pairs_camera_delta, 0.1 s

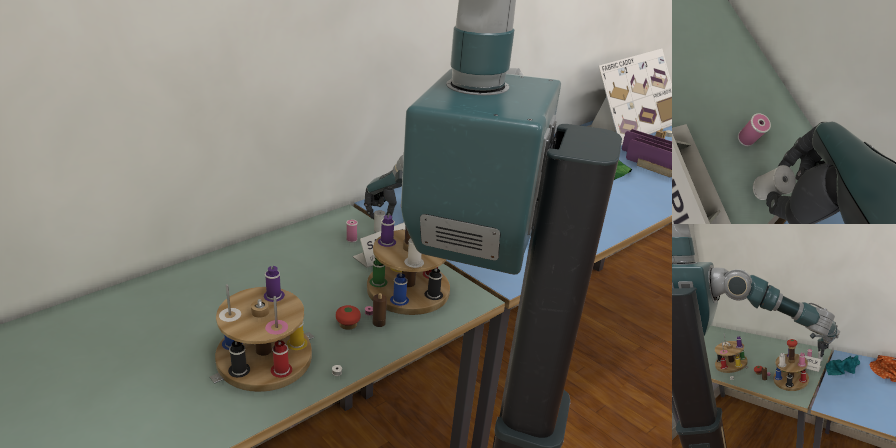R 119 -24 1702, 1 87 49, -91 -20 37, 14, tips 15 26 124, 16 66 125, 7 44 71, -10 40 62, -21 40 56. Base. Camera 885, -1 -87 -50

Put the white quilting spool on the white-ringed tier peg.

position x=-20 y=-29 z=-27 rotation rx=-0.1 ry=+0.1 rz=+0.1 grip=-13 thumb thumb_x=+1 thumb_y=+12 thumb_z=-3 index index_x=+2 index_y=-13 index_z=-3 middle middle_x=+0 middle_y=+0 middle_z=-3 ring ring_x=+0 ring_y=+0 ring_z=-3 little little_x=+0 little_y=+0 little_z=-1 | base forward=+0 left=+0 turn_left=+0.0
